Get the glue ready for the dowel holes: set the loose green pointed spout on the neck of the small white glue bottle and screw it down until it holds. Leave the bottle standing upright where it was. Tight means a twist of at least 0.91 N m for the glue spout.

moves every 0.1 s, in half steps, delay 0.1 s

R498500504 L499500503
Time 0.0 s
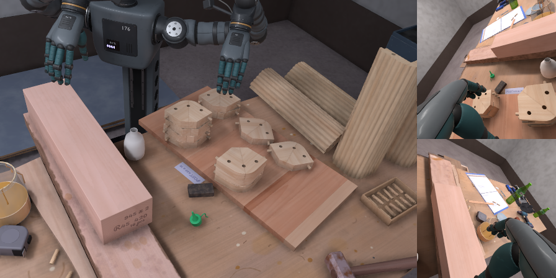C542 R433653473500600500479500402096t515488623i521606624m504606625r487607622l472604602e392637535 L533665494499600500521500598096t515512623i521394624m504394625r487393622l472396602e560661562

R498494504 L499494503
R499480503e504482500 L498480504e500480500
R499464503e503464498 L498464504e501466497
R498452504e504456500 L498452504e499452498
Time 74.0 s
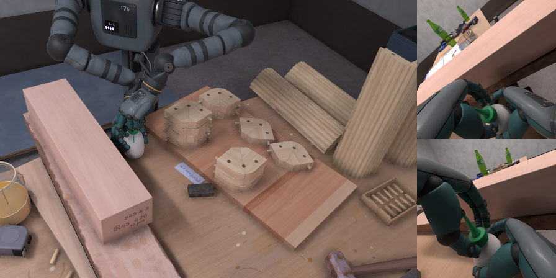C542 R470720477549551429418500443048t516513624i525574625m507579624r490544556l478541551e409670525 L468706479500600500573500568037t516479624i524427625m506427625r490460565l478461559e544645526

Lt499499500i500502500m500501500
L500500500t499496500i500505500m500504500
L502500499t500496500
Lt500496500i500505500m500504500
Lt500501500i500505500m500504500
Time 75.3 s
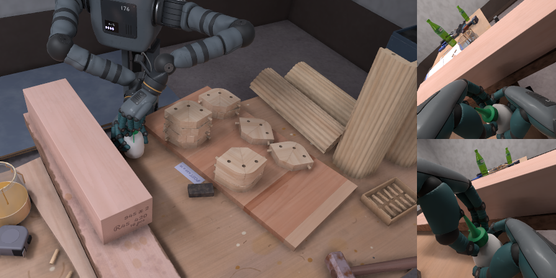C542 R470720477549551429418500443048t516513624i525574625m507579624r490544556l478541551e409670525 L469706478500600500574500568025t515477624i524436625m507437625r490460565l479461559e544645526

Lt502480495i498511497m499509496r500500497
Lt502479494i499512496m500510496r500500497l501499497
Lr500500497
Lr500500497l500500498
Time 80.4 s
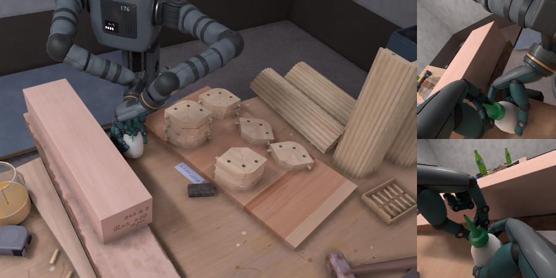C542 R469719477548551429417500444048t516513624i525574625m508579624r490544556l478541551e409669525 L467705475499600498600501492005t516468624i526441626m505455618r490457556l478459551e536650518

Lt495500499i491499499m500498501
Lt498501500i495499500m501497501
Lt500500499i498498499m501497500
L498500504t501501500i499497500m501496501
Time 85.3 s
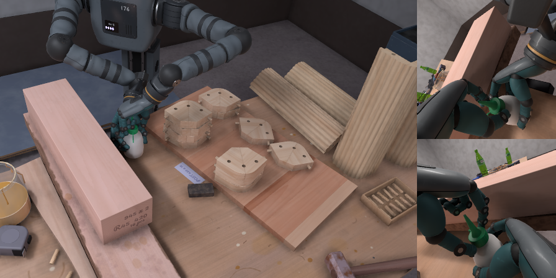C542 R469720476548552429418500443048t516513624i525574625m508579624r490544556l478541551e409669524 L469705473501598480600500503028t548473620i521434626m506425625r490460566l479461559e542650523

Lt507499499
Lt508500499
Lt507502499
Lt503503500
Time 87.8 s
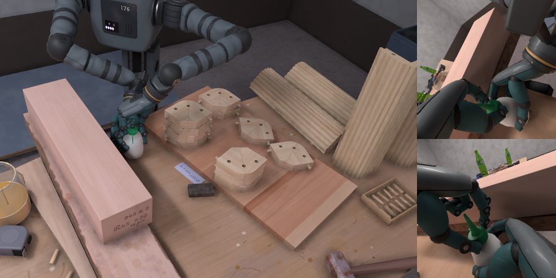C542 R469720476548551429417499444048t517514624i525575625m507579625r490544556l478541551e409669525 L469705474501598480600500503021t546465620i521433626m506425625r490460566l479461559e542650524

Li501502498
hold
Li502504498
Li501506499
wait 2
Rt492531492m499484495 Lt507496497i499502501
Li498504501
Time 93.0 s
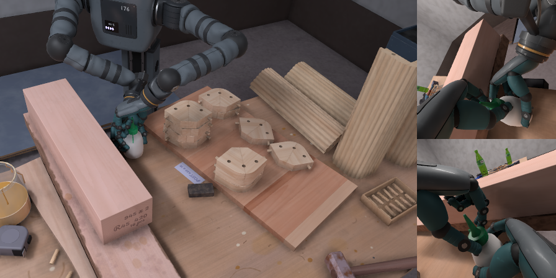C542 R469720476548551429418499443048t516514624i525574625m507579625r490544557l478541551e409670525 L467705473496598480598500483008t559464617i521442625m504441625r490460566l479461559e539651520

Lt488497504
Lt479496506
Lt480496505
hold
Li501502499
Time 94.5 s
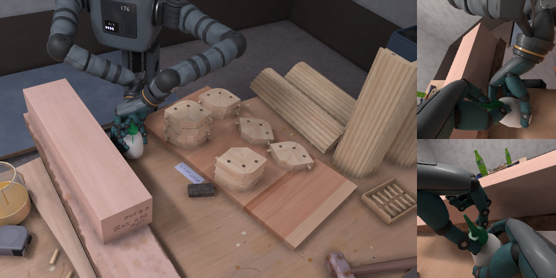C542 R469720476548551429417499444048t517514624i525574625m507579625r490544556l478541551e409670525 L467705474495598480597500476009t553466620i522442626m504441625r490460566l479461559e538652520

hold
hold
Li499500499
Lt483493502i499499499
Li499498499
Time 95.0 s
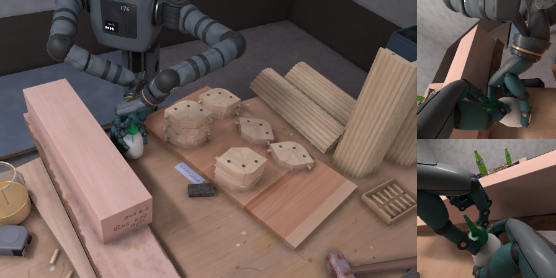C542 R469720476548551429417499444048t517514624i525575625m507579625r490544556l478541551e409670525 L467705474495598480597499474009t553465620i521441626m504441625r490460566l479461559e538652520

Li500501499
Li502504499
Li502507499
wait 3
L497500502500506500500t464500504i503501499m503504500
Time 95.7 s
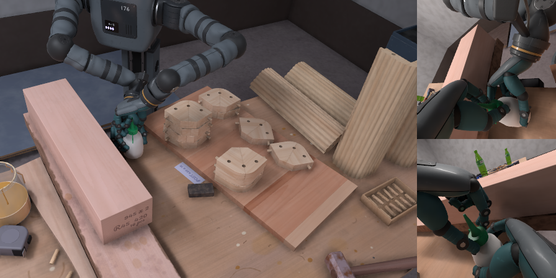C542 R469720476548551429417499444048t517514624i525575625m507579625r490544556l478541551e409670525 L467705474495598480597499474009t551465620i521440626m504441625r490460566l479461559e538652520

L497500502500512500500e491496493
L497500502500516500500m502504500
L495500503500516500500t472495501i502502499m500505500
L497500506500510500500m500505500
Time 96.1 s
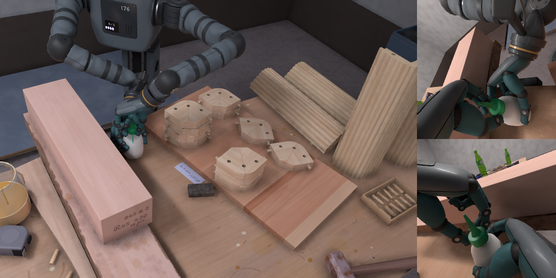C542 R469720476548551429417499444048t516514624i525574625m507579625r490544556l478541551e409670525 L467705473494598480595499468013t522470625i523438626m507444625r490460566l479461559e537651519

Lt496489497i500503499m500502498
Lt498476492i499509497m499506496r500500497l500500498
Lt500466486i498515494m499510493
Lt499473490i499513496m499507496r500500498
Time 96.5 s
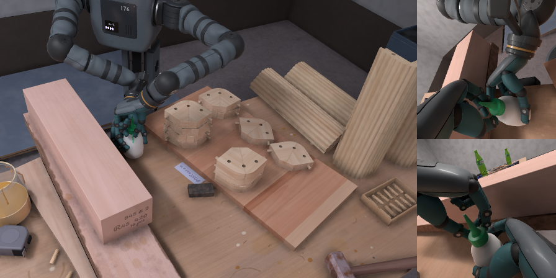C542 R469720476548551429417499444048t517514624i525574625m507579625r490544556l478541551e409670525 L467705474493598480593500464010t520469625i523438625m506449623r490460565l479461559e536651518

Lt499494498i500505499m500498501r500500501l500500501
L496498505t499505501i501500500m501492505r500500502l500500502
L496500505502502499500t499505501i500499500m501492504r500500502
L497500506502500499500t499504500i500498500m501494502
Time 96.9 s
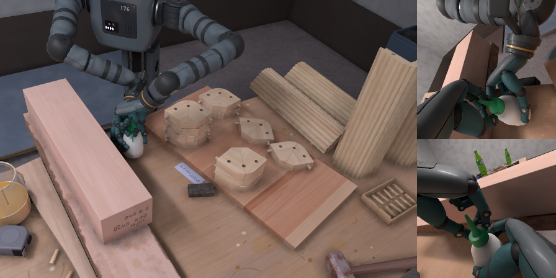C542 R469720476548551429417499444048t516514624i525574625m507579625r490544556l478541551e409670525 L467705474493598480593500464009t521469625i523438626m506452622r490460565l479461559e536651518

L499500505503500498500t499503500i500497500m500495501
L499500505503500498500t498505500i500494500m500492501
L499500505503498498500t497509499i500488500m500483501
L499500505506496499500t496510499i501488500m500482501
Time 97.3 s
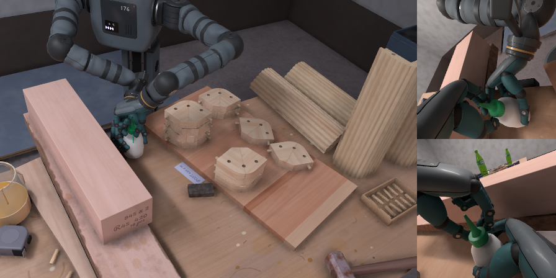C542 R469720476548551429417499443048t516513624i525574625m507579625r490544556l478541551e409669525 L466705474494598483593500464020t520474625i523434626m507444624r490460566l479461560e536651518

L497500506508498498500t496506499i501493499m500485500
L497500506508498498500i500499500
L499502505507498496500i500501500m500497500
L499502505505498497500t499500500
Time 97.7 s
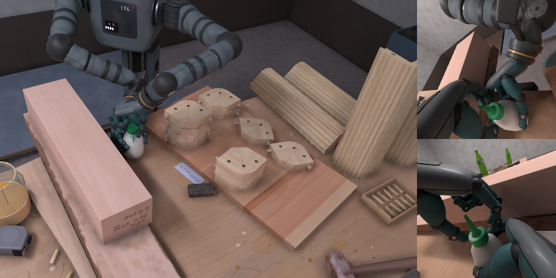C542 R469720476548552429418499443048t516513624i525574625m507579625r490544556l478541551e409669525 L466706476495599488594500466043t516483624i524424625m507425625r490460566l479461560e535651517

hold
hold
hold
Lt513501500i497507500m497507502
Lm497507501
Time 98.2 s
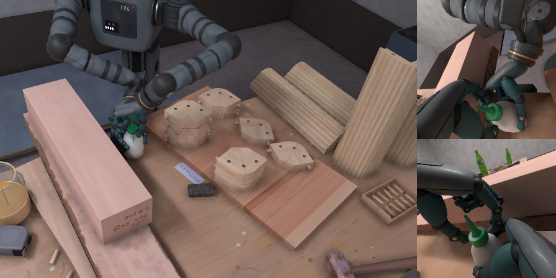C542 R469720476548552429418499443048t516513624i525574625m507579625r490544556l478541551e409669525 L466706476497599490594500467043t515483624i524424625m507424625r490460566l479461560e534651517

Lt512501500m498508500
Lt511500499i500502500m500510498
Lt510500499m500510498
Lt509500499m500509498
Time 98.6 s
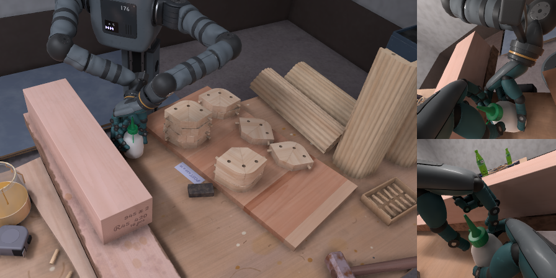C542 R469720476548552429418499443048t516513624i525574625m507579625r490544556l478541551e409669525 L466706476497599490594500467036t530484624i521431625m504434626r490460566l479461560e534651517

Lt509500499m500509498
Lt508500499m500509498
Lt508500498
Lt508500498
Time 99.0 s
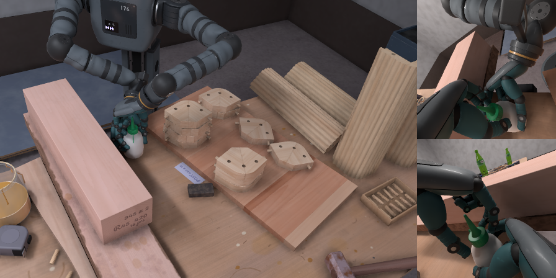C542 R469720476548552429418499443048t516513624i525574625m507579625r490544556l478541551e409669525 L466706476497599490594500467030t543484623i521432625m504446623r490460566l479461560e534651517

Lt508500497
Lt506500498
Lt500490500i500501500m501504496
Lt500487502
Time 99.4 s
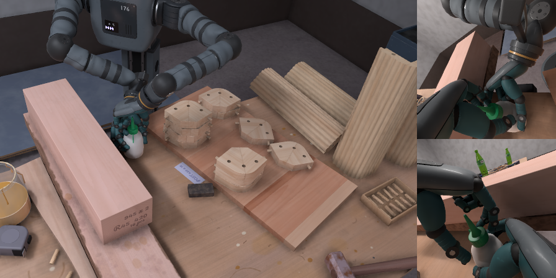C542 R469720476548552429418499443048t516513624i525574625m507579625r490544556l478541551e409669525 L466706476497599490594500467028t552484620i521432625m504449622r490460566l479461560e534651517

Lt500487502
Lt500486500
hold
hold
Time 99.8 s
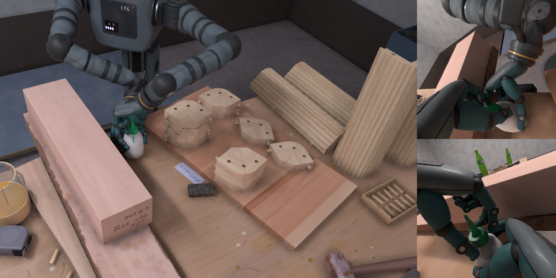C542 R469720476548552429418499443048t516513624i525574625m507579625r490544556l478541551e409669525 L466706476497599490594500467011t552469622i521432625m505453619r490460566l479461560e534651517

hold
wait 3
L501498502
L503498501
hold
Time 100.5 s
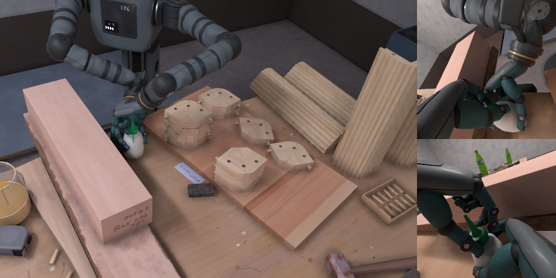C542 R469720476548552429418499443048t516513624i525574625m507579625r490544556l478541551e409669525 L466706476497599490594500467005t552463621i521432625m505453618r490460566l479461560e534651517

L501500502
hold
hold
Lt500496498i500499500m499497503
hold
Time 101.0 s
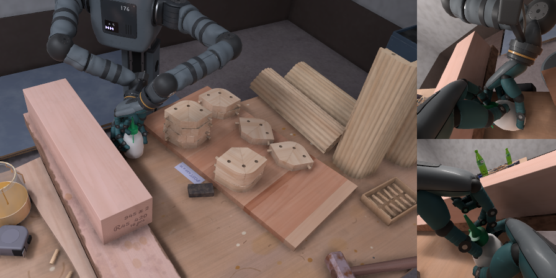C542 R469720476548552429418499443048t516513624i525574625m507579625r490544556l478541551e409669525 L467706476497599490594500467005t552463621i521432625m505453619r490460566l479461560e534651517

hold
Lt500499500m500499501
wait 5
Rt495532492 Lt484500504
hold
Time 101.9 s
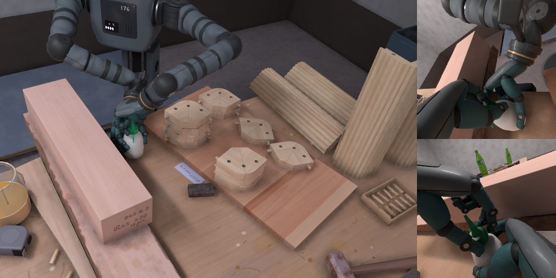C542 R469720476548552429418499443048t516513624i525574625m507579625r490544556l478541551e409669525 L467706476497599490594500467003t551459619i521432625m504450622r490460566l479461560e534651517

Lt482499503
Lt479497501
Lt479496500
Lt479495500m501502499
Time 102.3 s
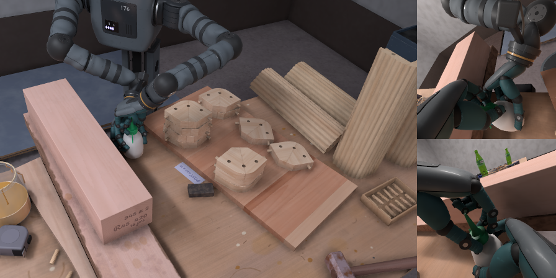C542 R469720476548551429417499444048t517514624i525575625m507579625r490544556l478541551e409669525 L467706476497600491594500467005t542460622i521431625m504449623r490460566l479461560e535651517

R501508506 Lt479493500m501504498
Lt479492500m501505497
Lt480490500m501507496
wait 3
L496500500498514501500
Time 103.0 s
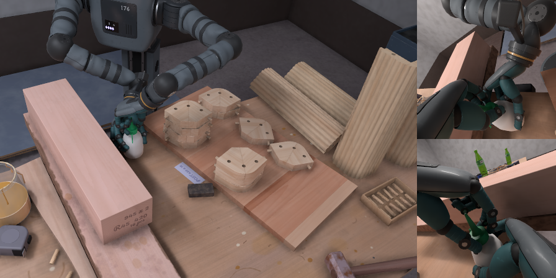C542 R469720476548551429417499444048t517514624i525575625m507579625r490544556l478541551e409669525 L467706476497600491594500467007t542461622i521431626m505448623r490460566l479461560e535651517

L495500503498526501500
L496500505500532500500
L496500505500532500500
L496498505498520501500
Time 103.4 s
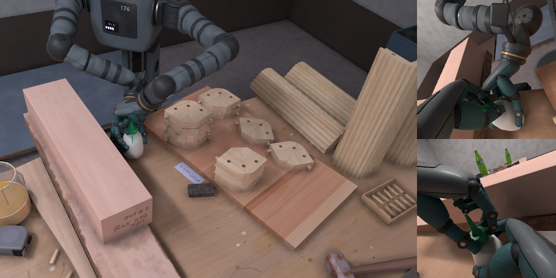C542 R469720476548551429417499444048t517514624i525575625m507579625r490544556l478541551e409669525 L467706477496600491588500453004t543459622i521431626m505450622r490460566l479461560e532652515

Rt493531492m499484494 L496498505t485501502i500502500m499499500
Lt482502502m499498500
L496498505500502500500t479503502i500503499m499497500
Lt490498500i500505499m500500498
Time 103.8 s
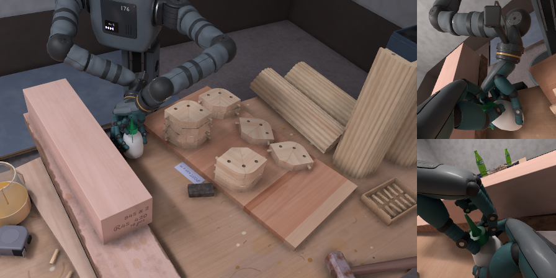C542 R469720476548551429417499444048t517514624i525575625m507579625r490544556l478541551e409670525 L467706477495599491584500446003t543459621i521431626m504451622r490460566l479461560e530653514

Lt500495498i500506498m501501497
Lt500492498i500507499m501503497
Lt500489498i500507499m501503497
Lt500487497m501503498
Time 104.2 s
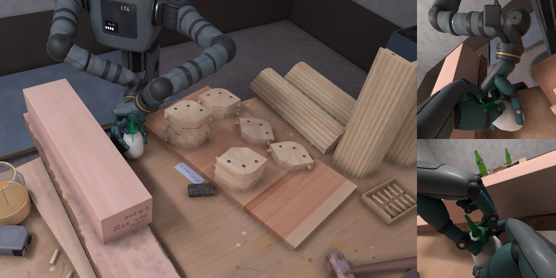C542 R469720476548551429417499444048t516514624i525574625m507579624r490544556l478541551e409670525 L467706477495599491584500446000t546457619i521433625m504452619r490460566l479461560e530653514

Lt499486497m501503499
Lt498486496m500503500
Lt498490496i499505499m500503501
hold
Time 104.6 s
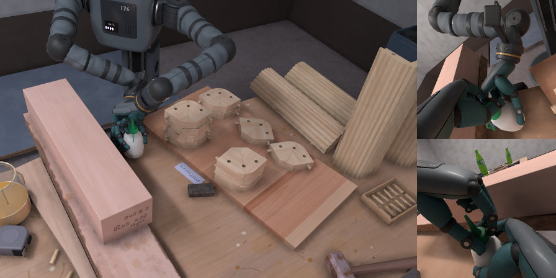C542 R469720476548551429418499443048t516513624i525574625m508579624r490544556l478541551e409669525 L467706477494599491584500445000t549447617i521434625m505453620r490460566l479461560e530653514

Lt507498496i500497500m499497500
Lt506501498i500495500m499494500
Li501493500m498493500
Li500498500m498494500
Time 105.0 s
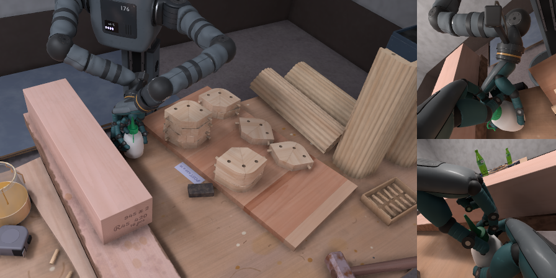C542 R469720476548552429418499443048t516513624i525574625m508579624r490544556l478541551e409669525 L467706477494599491584500445000t554444613i521431625m504450620r490460566l479461560e530653514

L499500503500498500500t498501500i500502500m499499499
L498500501503490498500t498501501m501503500
L498500501505480497500t498500501m502505500e500490500
L497500499505476497500i500501500
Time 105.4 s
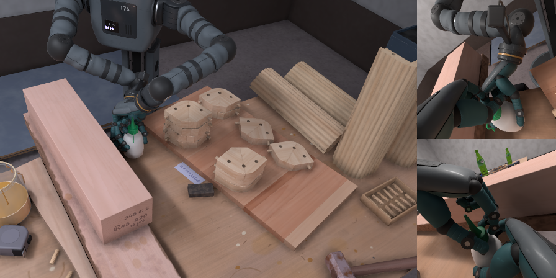C542 R469720476548552429418499443048t516513624i525574625m507579624r490544556l478541551e409669525 L467706477496600493586500450000t553446614i521432625m504449620r490460566l479461560e530653514

L498500501505476497500t499500500
L498500501503484498500m500502499
Lm500503499
Rt495532492m499484495 L499500503
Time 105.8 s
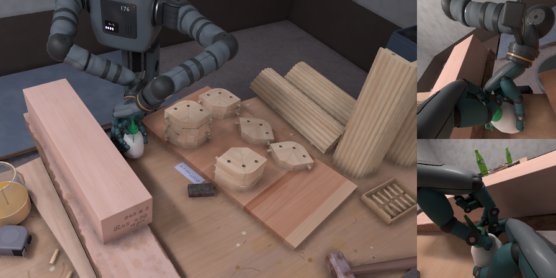C542 R470720477548552429418499443048t516513624i525574625m508579624r490544556l478541551e409669525 L466706477498600495593500463000t552446614i521432625m505452620r490460566l479461560e532651515

Lm500501500
Lt500511505m500499500
Lm500498501
Lm499497501
hold
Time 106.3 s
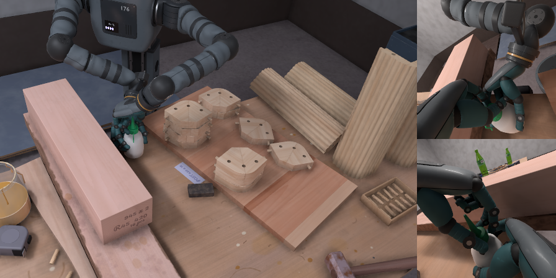C542 R470720477548552429418499443048t516513624i525574625m508579624r490544556l478541551e409669525 L466706477498600495593500462000t552455618i521432625m505452620r490460566l479461560e532651515

hold
Lm500501499
Lm501502499
hold
Rt496532493
hold
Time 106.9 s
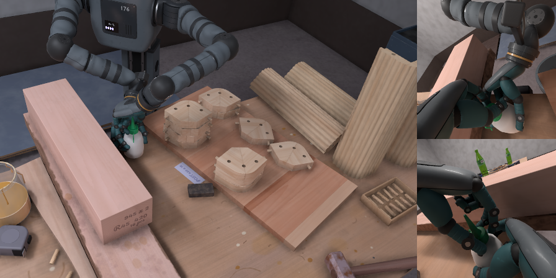C542 R470720477548552429418499443048t516513624i525574625m508579624r490544556l478541551e409669525 L466706477498600495593500462000t552457619i521432625m505451620r490460566l479461560e532651515

Lm500501500
Lm500502500
hold
Lt487500503m500502499
Lt484500503
Lt483500503m499500498
Lt479500502
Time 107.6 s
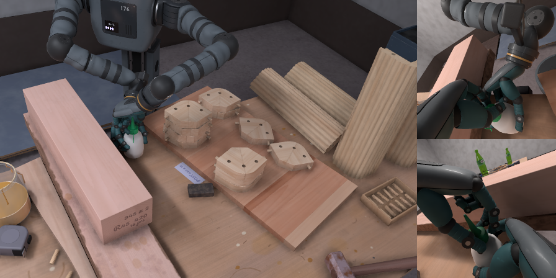C542 R470720477548552429418499443048t516513624i525574625m508579624r490544556l478541551e409669525 L467706477498600496593500462000t546456620i521432625m504452620r490460566l479461560e532651515

L497500499t479501503m500500498
Lt479502503
Lt478506504m501502498
Lt478508506m501504498
hold
